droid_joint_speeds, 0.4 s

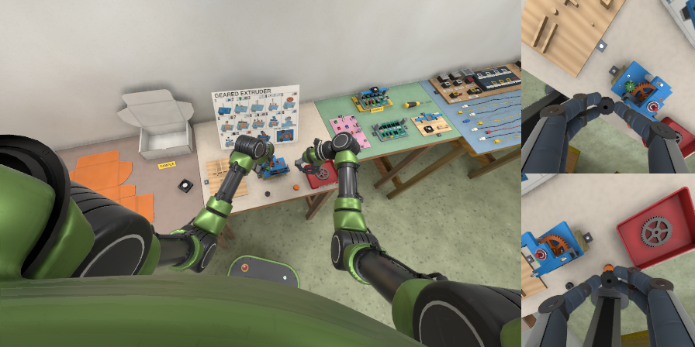R joints -5 15 78 47 -90 91, 561 -78 137, 3 12 -99, 9 -99 -12, 16, tips 0 -18 145, 12 15 146, -12 16 147. L joints -12 2 98 14 -64 159, 525 101 142, -3 0 -100, 85 -53 -3, 16, tips 0 16 145, 12 -18 146, -12 -18 147. Torso joints 826. Base. Head 13 63. Camera 96 14 961, 44 10 -89, 22 -98 0

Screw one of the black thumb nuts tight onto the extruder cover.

[0.30, 0.19, -0.36, 0.17, 0.30, 0.13, 0.99, 0.000, 0.000, 0.000, 0.000, 0.000, 0.000, 0.000, 0.000, 0.000, -0.03, 0.42, -0.62, -0.21, 0.24, 0.34, 0.99, 0.000, 0.000, 0.000, 0.000, 0.000, 0.000, 0.000, 0.000, 0.000, 0.000, 0.000, 0.000, 0.000, 0.00, 0.00]
